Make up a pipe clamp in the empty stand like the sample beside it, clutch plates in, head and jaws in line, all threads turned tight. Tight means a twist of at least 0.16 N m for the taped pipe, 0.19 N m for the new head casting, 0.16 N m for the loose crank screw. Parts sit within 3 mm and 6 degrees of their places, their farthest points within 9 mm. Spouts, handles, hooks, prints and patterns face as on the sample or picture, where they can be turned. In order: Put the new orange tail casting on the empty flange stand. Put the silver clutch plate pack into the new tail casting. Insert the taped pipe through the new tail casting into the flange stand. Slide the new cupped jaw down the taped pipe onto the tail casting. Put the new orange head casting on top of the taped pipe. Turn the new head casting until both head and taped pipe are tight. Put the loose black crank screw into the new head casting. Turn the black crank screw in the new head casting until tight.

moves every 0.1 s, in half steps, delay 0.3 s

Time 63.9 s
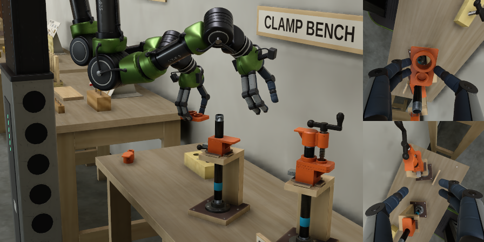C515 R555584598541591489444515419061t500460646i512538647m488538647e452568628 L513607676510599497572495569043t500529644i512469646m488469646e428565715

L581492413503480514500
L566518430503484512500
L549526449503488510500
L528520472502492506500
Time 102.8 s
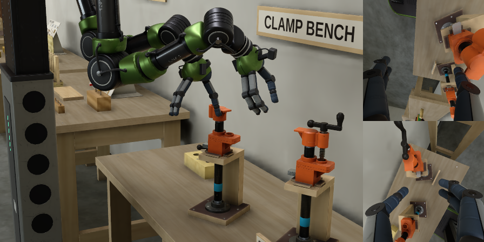C515 R555584598540591489444515419061t500460646i512538647m488538647e452568628 L514599639500596474588512545126t500573647i512426647m488426647e436560704

L435498580t500503499
L405498544
L398498498
L409498453
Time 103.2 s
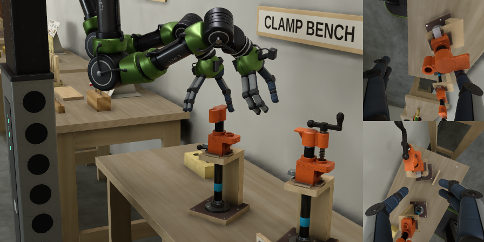C515 R556584598540591489444515419061t500460646i512538647m488538647e452568628 L521599651500596473589512545126t500575645i512426647m488426647e437561708

L443498418t500498501
L486498401t500497501
L531498408t500497501
L570498432t500497501
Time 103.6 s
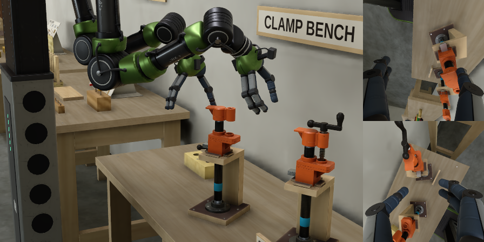C515 R555584598541591489444515419061t500460646i512538647m488538647e452568628 L505599653501596473588512545126t500578644i512426647m488426647e426565713

L590496473
L595496520
L573496560t500501500
L537496590t500503499
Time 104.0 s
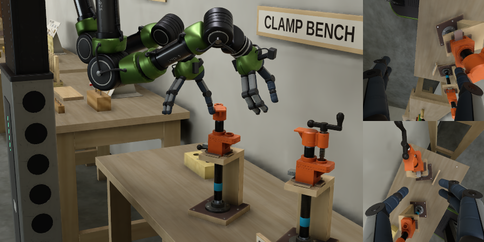C515 R555584598541591489444515419061t500460646i512538647m488538647e452568628 L508599640500596474588512545126t500574646i512426647m488426647e432562706

L498496596
L467498582
L452498559t500502499
L450498535
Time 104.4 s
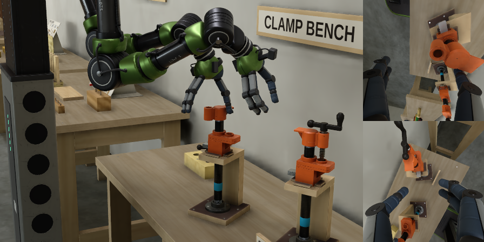C515 R556584598540591489444515419061t500460646i512538647m488538647e452568628 L521599646500596473588512545126t500573646i512426647m488426647e439560705

L455500517
L460500506
L468500502t500498501
L474498500
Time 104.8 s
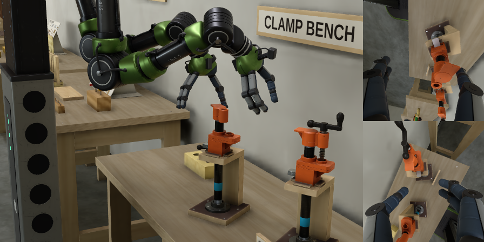C515 R555584598541591489444515419061t500460646i512538647m488538647e452568628 L516598657501596473589512545126t500577645i512426647m488426647e432564712

L480498499t500497501
hold
Lt500497501
hold
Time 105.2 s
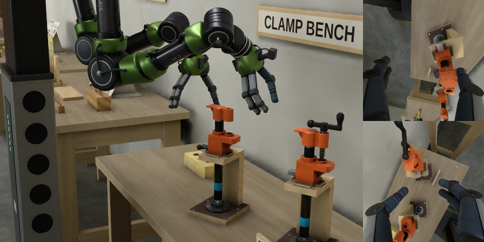C515 R555584598540591489444515419061t500460646i512538647m488538647e452568628 L511598657501596473588512545126t500577645i512426647m488426647e428565714

hold
hold
hold
hold
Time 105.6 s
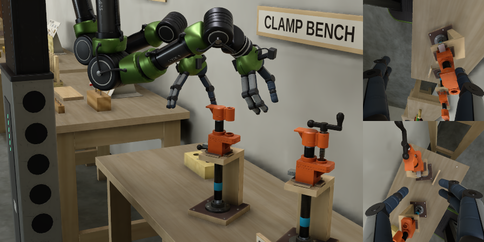C515 R555584598541591489444515419061t500460646i512538647m488538647e452568628 L510598657500596473588512545126t500575645i512426647m488426647e427565715

L496498502
Lt500499501
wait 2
L504500500500494498500t500499500i500508500m500508500
L510502501500488496500i500512500m500512500
L516504499500484494500m500511500
L520504499500482494500t500501500i500510499m500510499
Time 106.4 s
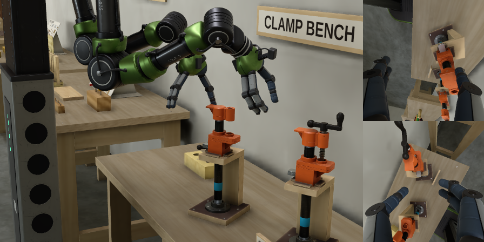C515 R555584598541591489444515419061t500460646i512538647m488538647e452568628 L509598657500596473588512545126t500575646i512426647m488426647e427565715

L520504499500480494500i500510500m500510500
L522504501500480494500i500511500m500511500
L520504501500480494500i500511500m500511500
L522504501500480494500i500511500m500511500
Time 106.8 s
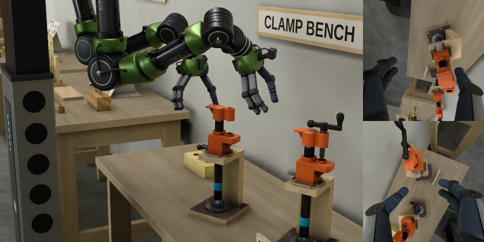C515 R555584598541591489444515419061t500460646i512538647m488538647e452568628 L512599657505596474585510552117t500575646i512441647m488441647e428565714

L520502499498480494500i500511500m500511500
L520504499500480494500i500511500m500511500
L520504499500480494500i500512500m500512500
L520504499500480494500i500512500m500512500
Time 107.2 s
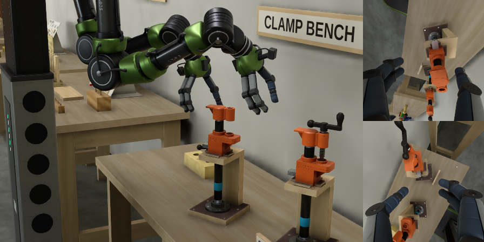C515 R555584598541591489444515419061t500460646i512538647m488538647e452568628 L516600657511596475579507561104t500575646i512454647m488454647e430564712

L520504499500480494500i500512500m500512500
L520504499500480494500i500513500m500513500
L520504499500480494500t500498500i500501499m500501499
L520502499500482494500t500488503i500505498m500505498
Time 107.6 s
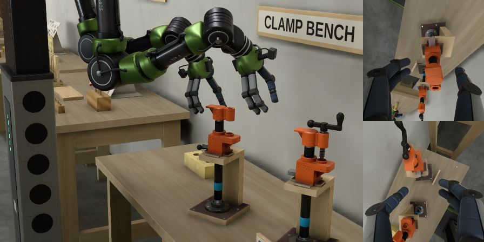C515 R555584598541591489444515419061t500460646i512538647m488538647e452568628 L520601657516596476572505570091t500575646i512467647m488468647e432563711

L520502499500482494500t500497500i500504500m500504500
L518504499500482494500t500492499i500504500m500504500
L516504501500484494500t500493498i500503501m500503501
L514502501498486496500t500491499i500503500m500503500
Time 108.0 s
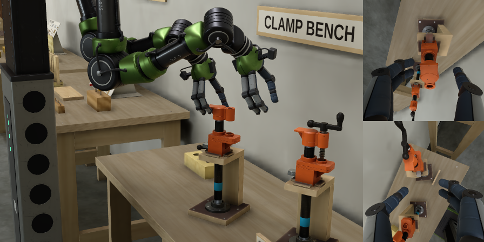C515 R555584598541591489444515419061t500460646i512538647m488538647e452568628 L524601657522595479564503577077t500569647i512475646m488475646e434562709

L512502501498488496500t500490499
L510502501500488496500t500489500m500501500
L508502500500490496500t500489500
L508500500500492498500t500488500m500501500
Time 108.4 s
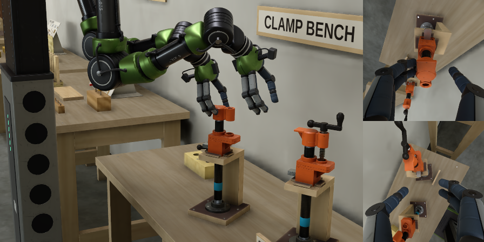C515 R555584598540591489444515419061t500460646i512538647m488538647e452568628 L527602656526595480557501582065t500561646i512479647m488479647e436561707

L506500502500494498500t500488500
L506500502500494498500t500489500i500500501
Lt500488500i500501500
Lt500488500i500501500
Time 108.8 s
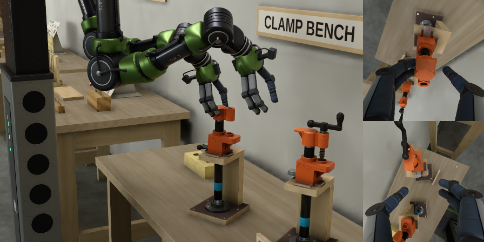C515 R555584598541591489444515419061t500460646i512538647m488538647e452568628 L528603656528594482553501585052t500547646i512479647m488477647e437561706

Lt500488500i500502499
Lt500488500
Lt500495498i500507498m500507498
L500498502t500484494i500517494m500517494
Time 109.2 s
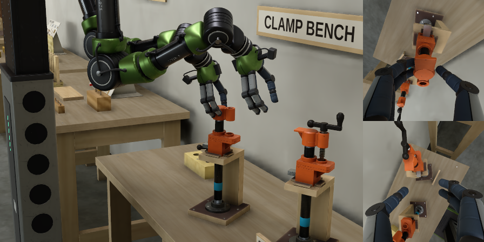C515 R555584598541591489444515419061t500460646i512538647m488538647e452568628 L529603656529594483551500586039t500533646i512477647m488477647e437560705

Lt500474488i500527489m500526489
Lt500471487i500528489m500528489
Lt500471487i500529489
Lm500527489
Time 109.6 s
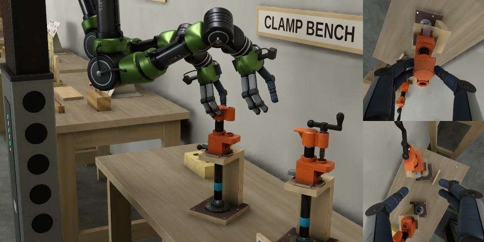C515 R555584598541591489444515419061t500460646i512538647m488538647e452568628 L529603656529594483551500586032t500527644i512477646m488479646e437560705

L500494502
L500490502
L500488502500490498500
L498486502500480498500
L498486502500468498500
L498486502500462498500
L498486502500458498500
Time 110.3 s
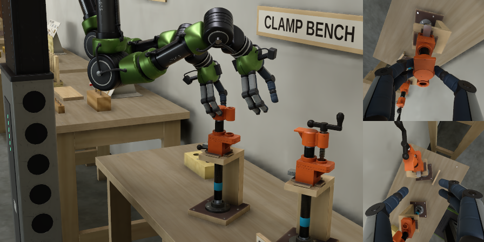C515 R555584598540591489444515419061t500460646i512538647m488538647e452568628 L529603656529594483549501587032t500527644i512478647m488479647e438560705

L498486500502456498500
L498488500502458498500
L498486500502464498500
L496486500500474498500
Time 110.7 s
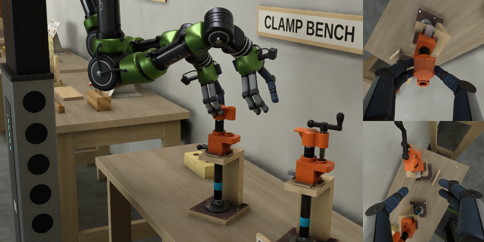C515 R555584598540591489444515419061t500460646i512538647m488538647e452568628 L529603656532594489531501595032t500527644i512478647m488479647e441558701

L496486502500482498500
L496488502
hold
L496484502
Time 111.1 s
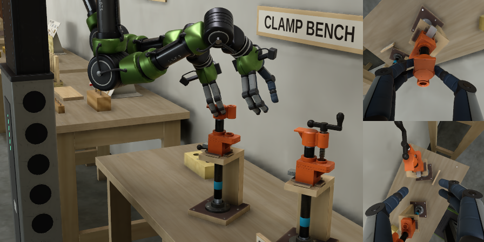C515 R555584598540591489444515419061t500460646i512538647m488538647e452568628 L529602656534594495514500599032t500527644i512478647m488479647e443556699

hold
L496486502
hold
L496492502502502500500
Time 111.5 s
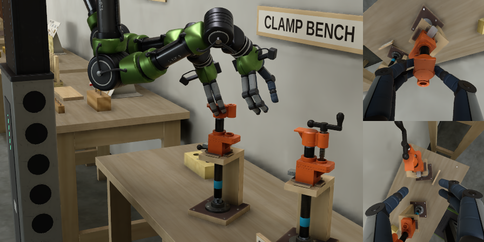C515 R555584598540591489444515419061t500460646i512538647m488538647e452568628 L529601656534594496510501600032t500527644i512478647m488479647e444555698

L496490502502506500500
L496486502502514500500
L496482504500524498500
L494480504500532498500
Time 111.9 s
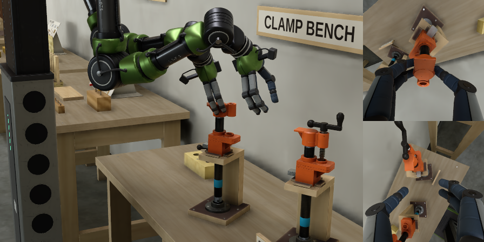C515 R555584598540591489444515419061t500460646i512538647m488538647e452568628 L529601656534594496510501599032t500527644i512478647m488479647e444555698

L494480504500540498500
L496482504500544498500
L496484504502546498500
L498488504502546498500
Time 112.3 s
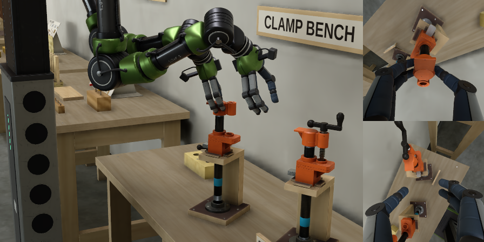C515 R555584598540591489444515419061t500460646i512538647m488538647e452568628 L529599656533594492523501597032t500527644i512478647m488479647e442557700

L498490504502544498500
L498492504500540498500
L496492504500534498500
L496492504500526498500
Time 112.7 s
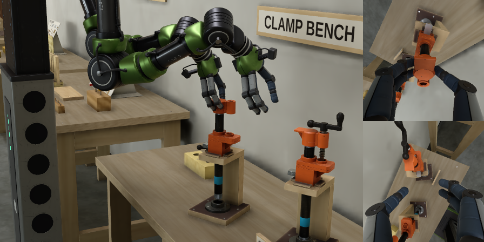C515 R555584598540591489444515419061t500460646i512538647m488538647e452568628 L529598656529594483549500587032t500527644i512478647m488479647e438560705

hold
hold
hold
hold
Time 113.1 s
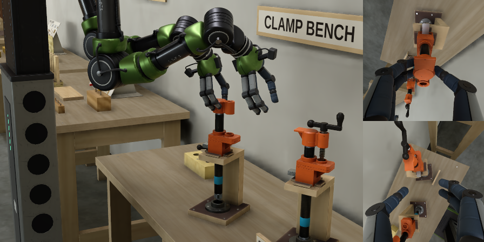C515 R555584598540591489444515419061t500460646i512538647m488538647e452568628 L529598656527594479561501579031t500527644i512478647m488479647e436561707

L496500502500502500500
L496508500
L496514500
L496514500500502498500
L496512502
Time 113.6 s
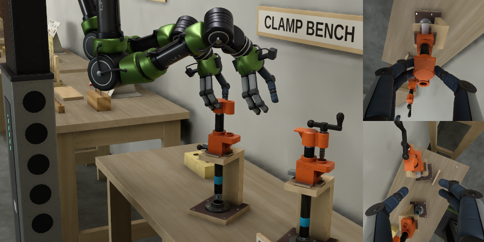C515 R555584598540591489444515419061t500460646i512538647m488538647e452568628 L529598656526594478563501578031t500527644i512478647m488479647e436561707

L496510502
L496510502
L498506502t500471489i500528488
L496504502
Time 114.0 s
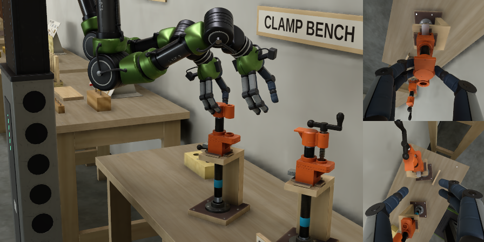C515 R555584598540591489444515419061t500460646i512538647m488538647e452568628 L529601656526594478564501577031t500527644i512478647m488479647e436561708

hold
hold
L498504502t500483494i500514495m500513495
Lt500492498i500508498m500507498
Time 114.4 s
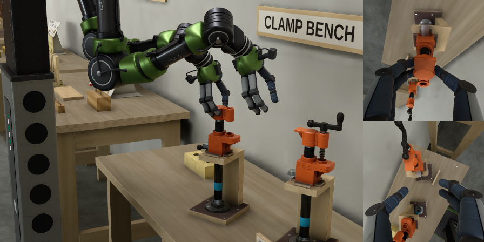C515 R555584598540591489444515419061t500460646i512538647m488538647e452568628 L529603656526594478564501577032t500527644i512478647m488479647e436561708

Lt500501500i500499500m500499500
Lt500502500i500498500m500498500
Lt500503500i500497500m500497500
Lt500504500i500497500m500496500
Lt500512501i500485500m500488500
Lt500520501i500480500m500477500
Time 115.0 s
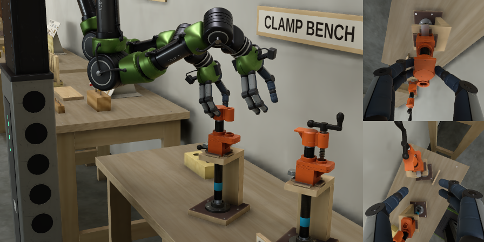C515 R555584598541591489444515419061t500460646i512538647m488538647e452568628 L529603656526594478564500577037t500530645i512476647m488477647e436561708

Lt500525501i500473500m500474500
Lt500526500i500477499m500473500
Lt500525500i500474500m500472499
Li500478500m500478499
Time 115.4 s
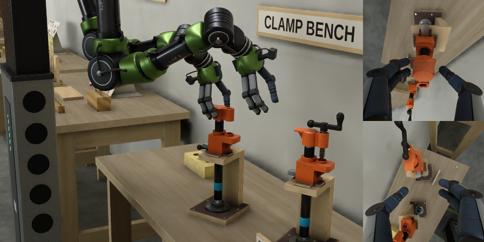C515 R555584598541591489444515419061t500460646i512538647m488538647e452568628 L529604656526594478564500577075t500549646i512456647m488457647e435562708

L494494498500508502500
L490486491502520506500t500504499m500494499
L485480487501530510500m500498500
L481478485501536514500
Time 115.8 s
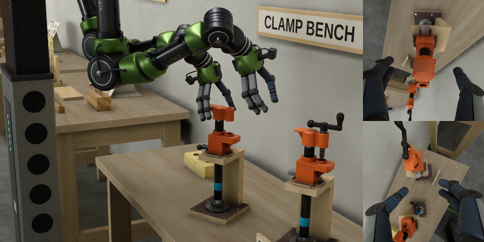C515 R555584598540591489444515419061t500460646i512538647m488538647e452568628 L529604656526594478564500577126t500573646i512429647m488430647e435562708

L477478485501540514500
L475480486501542514500
L475482490499542514500
L472484494499540514500
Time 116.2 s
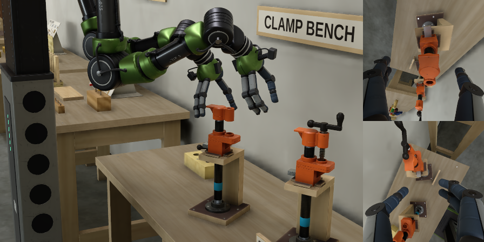C515 R555584598541591489444515419061t500460646i512538647m488538647e452568628 L527601654517595475575504566126t500575645i512426647m488426646e436561708

L477490485499532512500
L486494469
L483496445500510504500
L468498424
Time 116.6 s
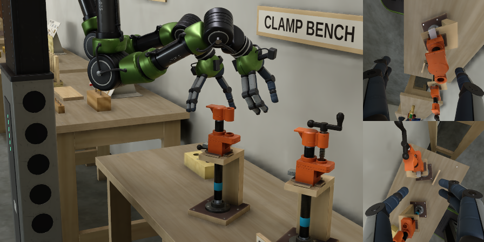C515 R555584598541591489444515419061t500460646i512538647m488538647e452568628 L523599652504596473587510548126t500575645i512426647m488426647e437561708

L440498428
L411500453t500499501
L398500498
L403500544t500498501
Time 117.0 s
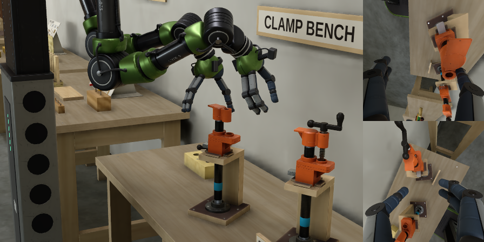C515 R555584598540591489444515419061t500460646i512538647m488538647e452568628 L519598642500596473590512543126t500576645i512426647m488426647e438560704

L435500580
L476500603t500498501
L526500598
L568500576
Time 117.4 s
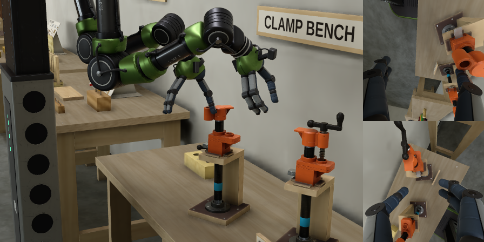C515 R555584598541591489444515419061t500460646i512538647m488538647e452568628 L506598643500596473590512542126t500576645i512426647m488426647e431563708

L592500533
L599500490t500501499
L579498447t500502499
L549498413t500503498
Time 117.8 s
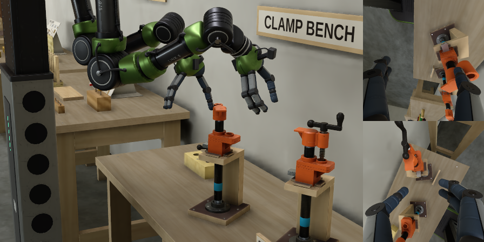C515 R555584598541591489444515419061t500460646i512538647m488538647e452568628 L511599657499596473590513542126t500573647i512426647m488426647e428565714

L500496402
L453498407t500502499
L417498439
L395500480
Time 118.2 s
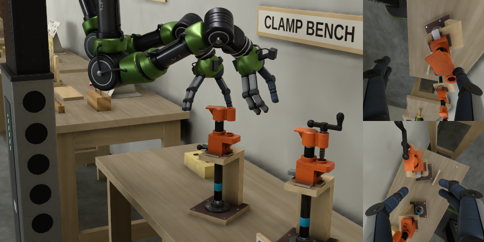C515 R556584598540591489444515419061t500460646i512538647m488538647e452568628 L522599649499596473590513543126t500575645i512426647m488426647e437561708

L400500528
L422500572t500498501
L464500596t500498501
L510500605t500498501
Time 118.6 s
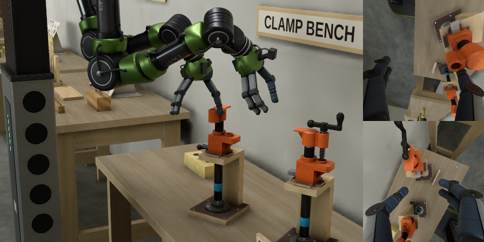C515 R555584598541591489444515419061t500460646i512538647m488538647e452568628 L508599641500596473590512542126t500577644i512426647m488426647e432562707

L553500583t500498501
L587500551
L598500504
L591498459
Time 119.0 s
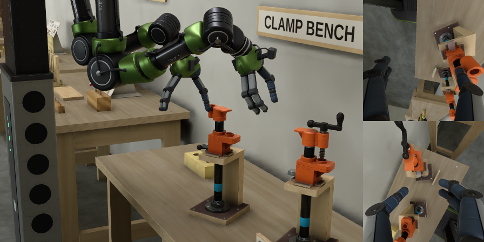C515 R555584598541591489444515419061t500460646i512538647m488538647e452568628 L505599654500596473590512542126t500575646i512426647m488426647e425565714

L559498423t500502499
L518498401
L468498404t500502499
L426498426
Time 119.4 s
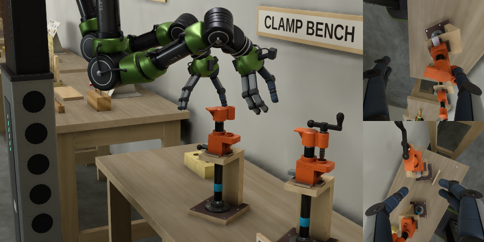C515 R556584598540591489444515419061t500460646i512538647m488538647e452568628 L521599653499596473590513542126t500574646i512426647m488426647e436562709

L402498468
L393500514
L414500559
L447500591t500499501
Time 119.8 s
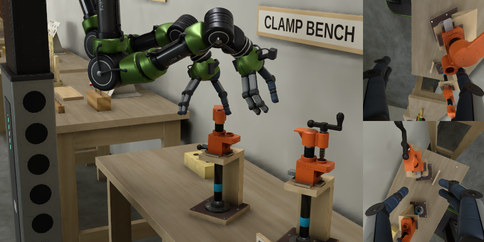C515 R555584598540591489444515419061t500460646i512538647m488538647e452568628 L514599640500596473590512543126t500576645i512426647m488426647e435561704

L496500600
L540500595
L575500560
L593500518
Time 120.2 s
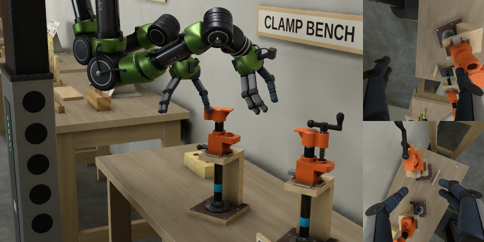C515 R555584598541591489444515419061t500460646i512538647m488538647e452568628 L504599648500596473590512542126t500576645i512426647m488426647e427564711

L583498491
L553498485
hold
Lt500501499
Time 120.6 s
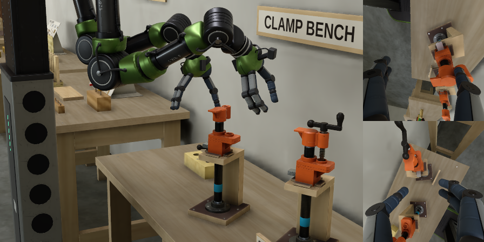C515 R555584598541591489444515419061t500460646i512538647m488538647e452568628 L515600657499596473590513542126t500574646i512426647m488426647e429564714

Lt500501499
hold
hold
L505500488
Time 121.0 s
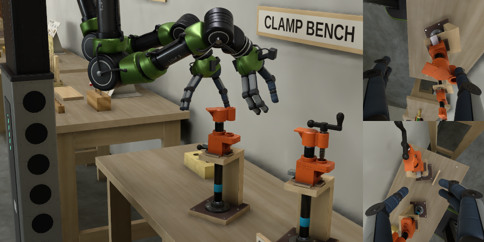C515 R555584598541591489444515419061t500460646i512538647m488538647e452568628 L520600655499596473590512543126t500575646i512426647m488426647e434563711

L514500469
L517500457
L511498455
L504498460t500499500
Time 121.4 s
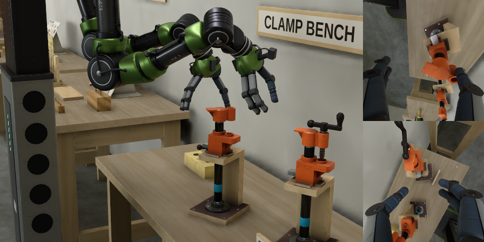C515 R555584598540591489444515419061t500460646i512538647m488538647e452568628 L520600655500596473590512543126t500575645i512426647m488426647e435562711

L498498466t500499501
L496496470
L492498473t500497502
L491498477t500495502
